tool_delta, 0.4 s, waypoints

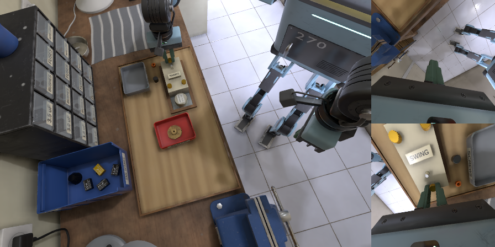R -116 575 481, 0 100 -1, -99 0 -15, 14. L 233 447 127, 0 100 -1, 58 0 81, 0. Base. Camera 1532, -9 93 35, 100 9 0

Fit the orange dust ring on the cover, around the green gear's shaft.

R500500500500500500517 L499500501500500500501 B499500500
